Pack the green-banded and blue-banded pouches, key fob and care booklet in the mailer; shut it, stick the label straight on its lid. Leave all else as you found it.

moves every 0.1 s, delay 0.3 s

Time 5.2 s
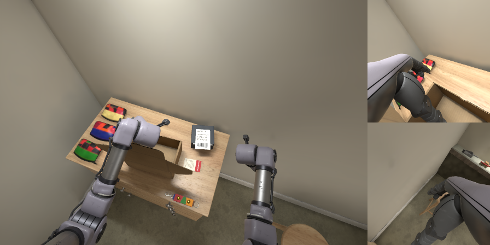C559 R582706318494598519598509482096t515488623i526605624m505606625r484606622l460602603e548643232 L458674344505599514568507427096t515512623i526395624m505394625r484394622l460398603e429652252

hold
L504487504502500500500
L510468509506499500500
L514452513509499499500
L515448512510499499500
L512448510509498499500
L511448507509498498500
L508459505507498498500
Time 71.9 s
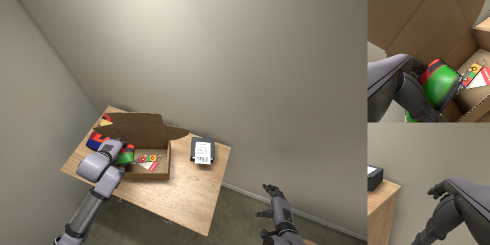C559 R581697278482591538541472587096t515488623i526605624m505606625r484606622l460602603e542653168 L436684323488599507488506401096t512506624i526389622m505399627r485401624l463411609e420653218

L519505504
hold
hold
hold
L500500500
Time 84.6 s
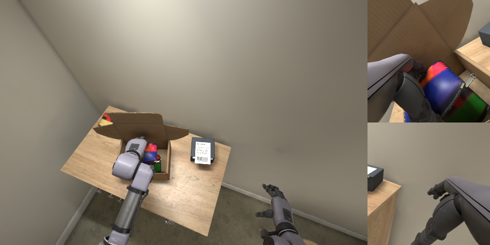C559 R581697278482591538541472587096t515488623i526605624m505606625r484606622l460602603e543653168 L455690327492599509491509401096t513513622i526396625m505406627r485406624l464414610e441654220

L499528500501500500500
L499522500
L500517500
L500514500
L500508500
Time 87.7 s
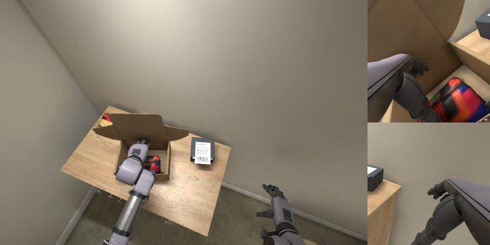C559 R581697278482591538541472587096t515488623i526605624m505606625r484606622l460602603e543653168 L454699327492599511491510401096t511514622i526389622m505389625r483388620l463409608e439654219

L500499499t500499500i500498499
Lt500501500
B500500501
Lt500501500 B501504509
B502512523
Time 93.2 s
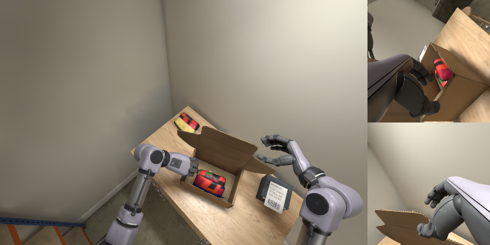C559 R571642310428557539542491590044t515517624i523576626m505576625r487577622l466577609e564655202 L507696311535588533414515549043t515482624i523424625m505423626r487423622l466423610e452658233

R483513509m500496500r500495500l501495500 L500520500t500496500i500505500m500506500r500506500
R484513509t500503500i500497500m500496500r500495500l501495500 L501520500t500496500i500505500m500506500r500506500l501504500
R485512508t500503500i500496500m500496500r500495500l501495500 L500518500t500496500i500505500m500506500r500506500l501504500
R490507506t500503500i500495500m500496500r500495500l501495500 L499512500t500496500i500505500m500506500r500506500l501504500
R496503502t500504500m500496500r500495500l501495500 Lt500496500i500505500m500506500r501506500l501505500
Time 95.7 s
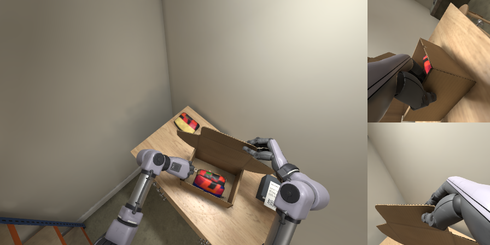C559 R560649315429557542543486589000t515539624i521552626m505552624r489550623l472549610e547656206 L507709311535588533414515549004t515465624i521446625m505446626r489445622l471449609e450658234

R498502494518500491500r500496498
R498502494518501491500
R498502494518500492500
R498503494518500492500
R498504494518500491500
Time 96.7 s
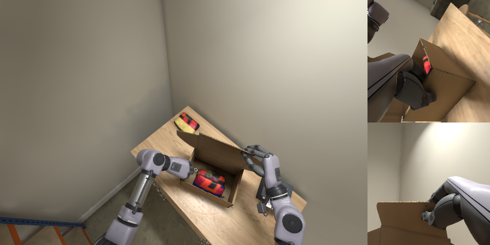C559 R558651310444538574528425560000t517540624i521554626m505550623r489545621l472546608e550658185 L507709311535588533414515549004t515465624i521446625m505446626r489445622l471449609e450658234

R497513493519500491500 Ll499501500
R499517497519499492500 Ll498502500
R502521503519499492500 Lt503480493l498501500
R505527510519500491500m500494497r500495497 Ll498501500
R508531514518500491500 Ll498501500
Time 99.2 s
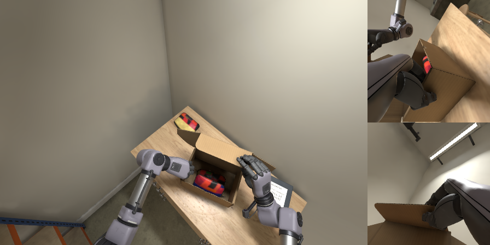C559 R556661306451505587503400507000t515540624i521552626m505552624r489550623l472549610e563657191 L507709311535588533414515549004t515465624i521445625m505446626r489445622l471449609e450658234

Rt500499500i500501500l500502500 Ll500499500
Rm500501500l500501500 Li500499500m500499500r500499500l500499500
Rt500499500i500500499r500501499l500501500 Lt500501500r500499500l500498500
Rt500498499i500501499m500502499r500502499l500502500 Lt500502500i500498500m500498500r500498500
Rt500494499i501509500m500507499r500503498l499505500 Lt500506500i501493500m500493500r499493499l499494500
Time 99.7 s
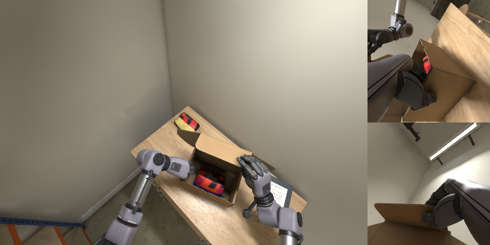C559 R556661306451505587503400508001t515538624i521554626m505553624r489552623l471551610e563657191 L507709311535588533414515549008t515467624i521444626m505444626r488444622l471449610e450658234

Rt500491500i501514500m500511500r499508499l497514500 Lt500508500i501490500m500489499r499490499l496483500
Rt500489501i502516499m500512502r499513501l497516500 Lt500509500i501489500m500488499r499489500l496481500
Rt500489501m500512502r498517500l497515499 Lt500510500i501489500m500489500r499490500l497483500
Rt500489500i501508500m500511501r499515500l498509500 Lt500510500i501490500m500490500r499490500l498490500
Rt500491500i500505500m500509500l498509500 Lt500506500l499494500
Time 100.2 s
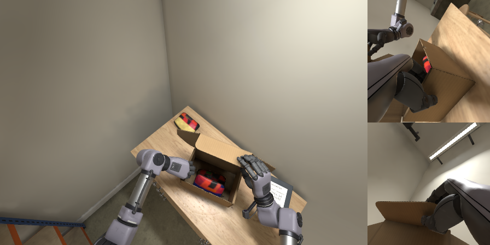C559 R556661305451505587503400508014t515533624i522562626m505560624r488557622l470557610e563657190 L507709311535588533414515549019t515472625i522438626m505437626r488437622l470442610e450658234

Rr500505500 Lt500502500
Rm500502500
hold
hold
hold
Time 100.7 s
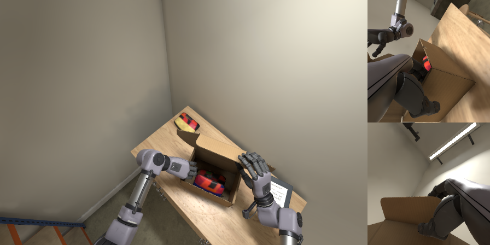C559 R556661305451505587503400508043t515518624i523576625m505576625r487576622l466576610e563657191 L507709311535588533414515549044t515483625i523424626m505424625r487424622l466423610e450658234

hold
R500499495497500502500
R500497487494499504500
R506497478495499503500 L500497499
R513497473 L501491499
R522497468498500501500 L501482500500501500500
R527496464496500503500 L500474500
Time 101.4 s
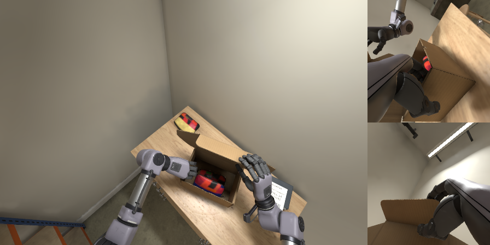C559 R556661302450508586507401513045t515517624i523576625m505576625r487576622l466577610e563657187 L507709311535588533414516549044t515483625i523424626m505423625r487423622l466423610e450658234

R530495474492500506500 L496468503497498499500
R529496490488500509500 L490466505493495498500
R528498501485499511500 L483471510489493497500
R528501504484499512500 L479479512486491496500
R529503505484500511500 L478485514485489496500
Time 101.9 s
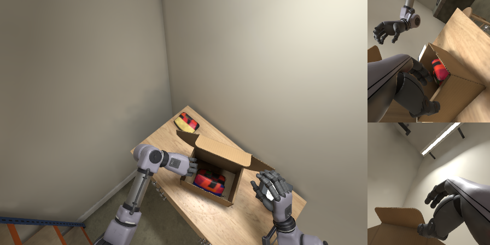C559 R570659287449515585514404526045t515517624i523576625m505576625r487576622l466577610e577651168 L505695312535589530413519546044t515483625i523424626m505423625r487423622l466423610e448658234

R529504507484500511500 L478486515485489496500
R529506507484500511500 L479487516484489496500
R527507508484500511500 L481487516484489495500
R526509508484501511500 L483487516485489495500
R525509509484501510500 L484488516485489496500
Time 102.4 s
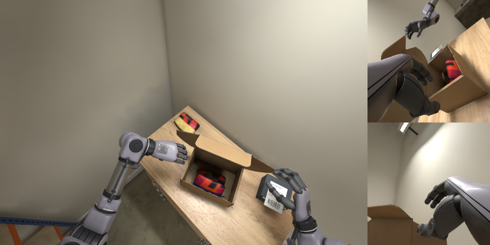C559 R584660289443526578531419550045t515517624i523576625m505576625r487576622l466577610e586646166 L495686318537592515409532525044t515483625i523424626m505423625r487423622l466423610e434657242

R523511509483500510500 L485488517485489496500
R521510509483500511500 L487489517485489496500
R518510508484501511500 L488489517485489496500
R516510508484501511500 L489490517485489496500
R511509508483501511500 L491490517485489496500
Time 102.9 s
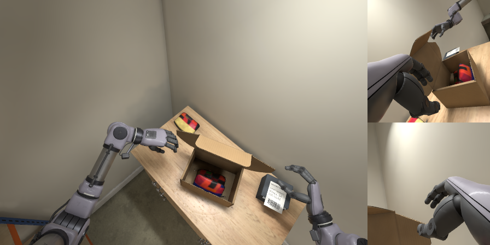C559 R596666293437536568544444570045t515517624i523576625m505576625r487576622l466577610e592643169 L487680325542590497409542496044t515483625i523424626m505423625r487423622l466423610e421652252

R508509507483501512500 L492491517485489496500
R503507506483501512500 L494492516485489496500
R498506504483500511500 L495492516485488495500
R492503504484500511500 L497494515485488496500
R488502502484501511500 L497495515485488496500
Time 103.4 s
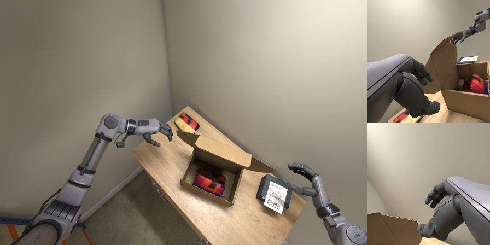C559 R602671297428541556553481582045t515517624i523576625m505576625r487576622l466577610e590645176 L482674335552583480417543463044t515483625i523424626m505423625r487423622l466423610e414647260

R490501501489501508500 L499495514485489496500
L500496513485489496500
L502496512485489496500
L503498511485489496500
L504499509486488496500
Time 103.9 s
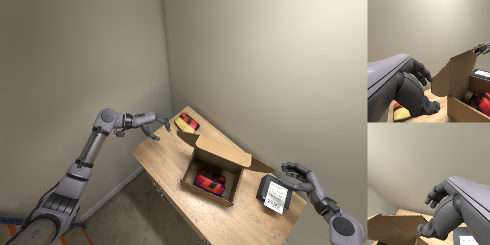C559 R598672297422541548555507583045t515517624i523576625m505576625r487576622l466577610e587647179 L481671341562573471429536439044t515483625i523424626m505423625r487423622l466423610e414645263

R500500500 L506500508485488496500
L507501507485488496500
L509502507486489496500
L510504504485489496500
L511504503485488496500
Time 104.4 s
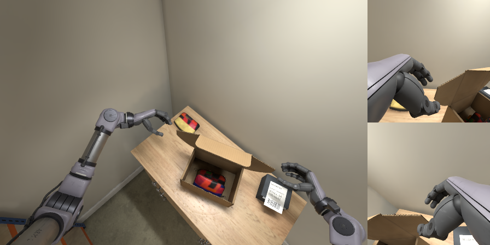C559 R598672298422541548555506584045t515517624i523576625m505576625r487576622l466577610e587647180 L484669346573559467446521418044t515483625i523424626m505423625r487423622l466423610e416645264

L512505501485488496500
L513505501486489496500
L510504501490492497500
hold
hold
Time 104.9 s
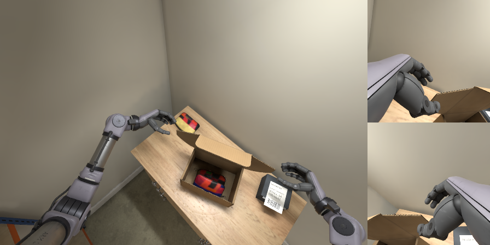C559 R598672298422541548555506584045t515517624i523576625m505576625r487576622l466577610e587648180 L491671348585543469467497406044t515483625i523424626m505423625r487423622l466423610e422649260

hold
R492501504503499498500t500502500m500499500r500499500l500501500 L504503493504499498500t500498500i500502500m500501500r500501500
R484503508506499497500t500506500i500496500m500495500r500495500l500498500 L509506487506498497500t500494500i500505500m500505500r500505500l501503500
R480506510505499497500m500495500 L513509487505499498500t500494500i499506500
R482508511t500505500i500496500m500495500r500495500 L517508492t500495500i499506500m500505500r500505500l501503500
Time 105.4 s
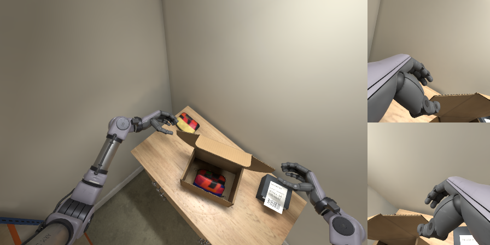C559 R597672298422541548554504584044t515517624i523576625m505576625r487576622l466577610e586648180 L492671348587541472471497404043t515483625i523424626m505424625r487424622l466423610e423650258

R483509513t500504500i500496500m500495500r500495500l501497500 L520508495t500495500i499506500m500505500r500505500l501504500
R483509511t500504500i500496500m500495500r500495500 L519509494t500496500i499506500m500505500r500505500
R489506506t500504500i500496500m500495500r500495500l501497500 L512506497t500495500i499506500m500505500r500505500l501504500
Rt500504500i500496500m500495500r500495500l501496500 Lt500495500i499506500m500505500r500505500l501504500
Rt500505500i500496500m500495500r500495500 Lt500495500i499506500m500505500r500505500l501505500
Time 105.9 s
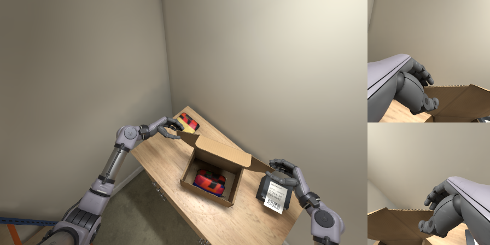C559 R588676303423541549553499585031t515524625i523571625m505569625r487569622l466574610e578652184 L500676343588540474471501404028t515475625i522433626m505431625r487431622l467428610e429653253

R500500500t500505500i500496500m500495500r500495500l501496500 Lt500495500i499507500m500505500r500505500l501505500
Rt500504500i500496500m500495500r500495500l501495500 Lt500495500i499507500m500505500r500505500l501506500
Rt500505500i500496500m500495500r500495500l501494499 Lt500495500i499507500m500505500r500505500l501506500
Rt500505500i500496500m500495500r500494500l501494499 Lt500495500i499506499m500505500r500505500l501506500
Rt500505500i500496500m500494500r501494500l501494500 Lt500495500m500506500r500505500l501506500
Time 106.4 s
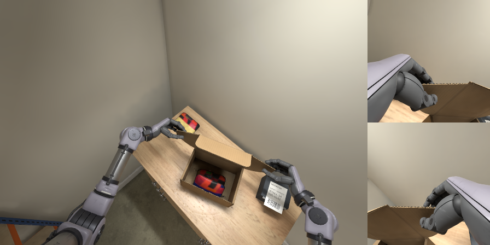C559 R586677305423541549554499584017t515531625i522565625m505561625r488561622l467568610e575653186 L502677343588541474471501404012t515468625i521442626m505439625r488438622l468434610e432654253

Rt500505500i500496500m500494500r501494500 Lt500495500m500506500r500505500l501506500
Rt500505500i500496500m500495500r500495500l501496500 Lt500499500m500506500r500505500l501507500
Rt500500499i500496500r500499499l501494500 Lt501491497i499506498m500501499r501508500l502508499
Rt500500499i500496500m500499499l501494500 Lt502482493i499510496m500502497r500503499
Ri500496500l501495500 Lt503475489i499513494m500503496r500504498l500503499
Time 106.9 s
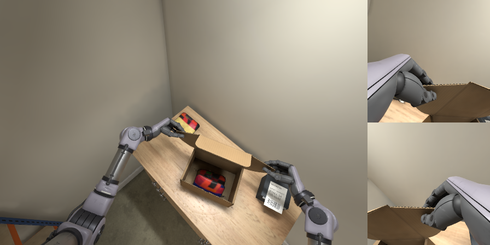C559 R587677305423541549554499584005t515537625i521559625m505553626r489554622l469560610e575653186 L502677343588541474471501404001t515463625i521448626m505447626r489446622l470444610e432654253

Ri500495500l501497500 Lr500504498
Rt501505499i500499499m500497499l501496500 Li499514495m500504499r500503499
Rt501513496i500496498m500495498r500499500l501496500 Lm500504499l500501500
Rt502521492i499492496m500493497r500498499 Li499515494r500504498l500501500
R500500499500501501500t503522491i499491496l500496499 L500500499499498500500l500501500
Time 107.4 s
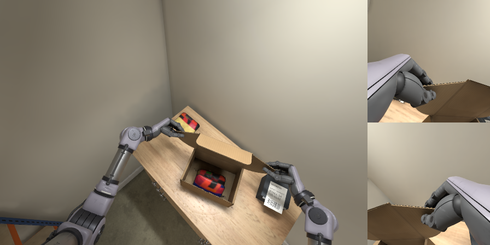C559 R586677305423541549554499584001t515536624i521552625m505552626r489553621l471553610e575653186 L502677343588541474471502404000t515461624i521449626m505448624r489448622l471448609e432654253

R498501496500508501500i499491496m500492496r500498499l500495499 L499500496499492500500
R496501493500515500500l500496499 L497501492500485500500
R494501490500519501500r500499500 L496501489500481500500r500503499l499502499
R494501490500519501500l500497499 L497500489499481500500
R493501490500520501500l500496499 L497501488499481500500
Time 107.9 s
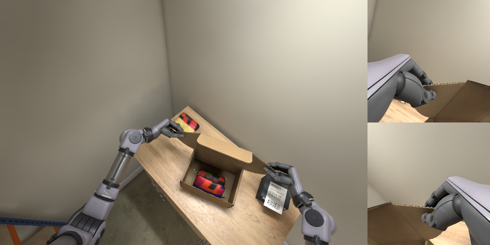C559 R586677304427541554559499580000t515539624i521552624m505551625r489552621l471551610e573654185 L502677342589540481478501402000t515461624i521449626m505448624r489449622l471448610e432654250

R491501489500520501500 L498501486500481500500i499513494l499502499
R488502487500519501500 L499501483500481500500
R486502487500517500500i499493497m500493497r500498499l500494498 L500501481499483500500
R483501487500511501500 L502501479499489500500m500502499r500505498l499503499
R481501488500504501500 L504501479
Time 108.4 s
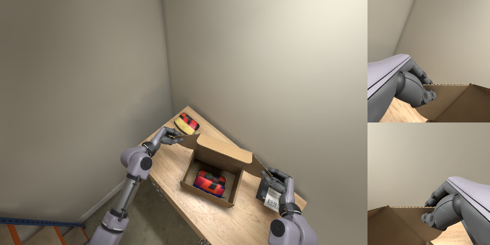C559 R583676300448540576582499557000t515538624i521551624m505551625r489552621l471553611e551658178 L501676337591540511512501401000t515462624i521450625m505448624r489448622l470446610e440658229

R479501491500499501500 L507501478500501499500l499501500
R480501493500496501500t502521491m500493496l499498499 L509501480500504499500
R487500497 L508500488500504500500
R494500499
L502500499
